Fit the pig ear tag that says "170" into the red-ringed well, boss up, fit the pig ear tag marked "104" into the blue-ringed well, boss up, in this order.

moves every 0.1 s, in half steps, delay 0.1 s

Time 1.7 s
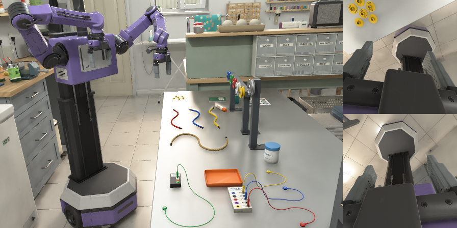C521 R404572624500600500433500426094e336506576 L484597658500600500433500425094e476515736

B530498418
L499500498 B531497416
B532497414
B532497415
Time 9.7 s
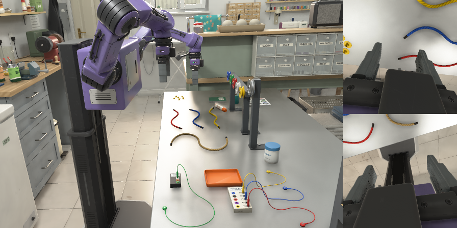C521 R490572543500600500488500401094e461506464 L525602639500600499496499400051e466541698

L468518569503494501500e446714522
L470518572503494501487e443662498
L463524585503492501500e422616489
L456530597503492501486e405582487
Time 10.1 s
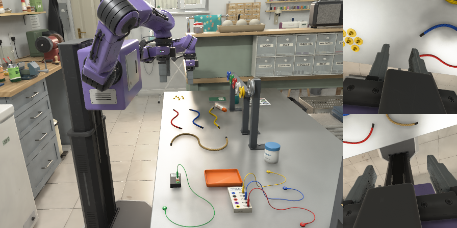C521 R490572543500600500488500401094e461506464 L520606651501600498499498400038e455575700

L451540609504490500500e393562481
L451548609505490502495e397554475
L456556597504490503500e410546470
L462562583504492503500e427542468
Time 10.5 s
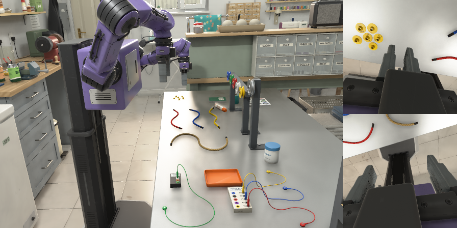C521 R490572543500600500488500401094e461506464 L512614670501600499505499400019e437586695

L472560562504494503500e443532473
L479550542503496501500e460520480
L490532523e477508490
Le489502497
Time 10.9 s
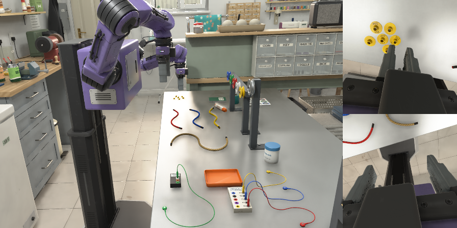C521 R490572543500600500488500401094e461506465 L508623678500600499508499400019e428591691

hold
hold
hold
L495520503e490504494
L489540506e480508488
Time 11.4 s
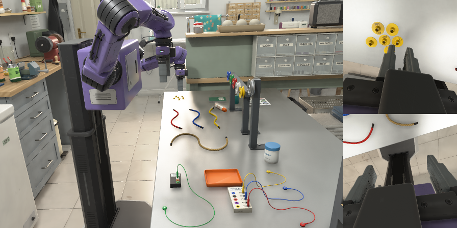C521 R490572543500600500488500401094e461506465 L508624679500600500508500400019e428591691

L487556505
L488558504e479516482
L494546501e485508490
L496532502e491500496
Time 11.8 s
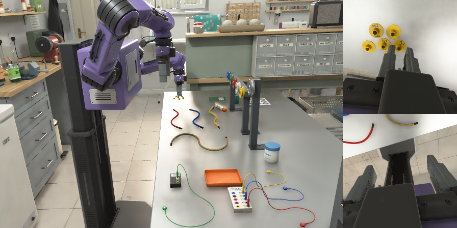C521 R490572543500600500488500401094e461506465 L506634680500600500509500400019e424593688

L498520501
L500512500
L500506500
hold
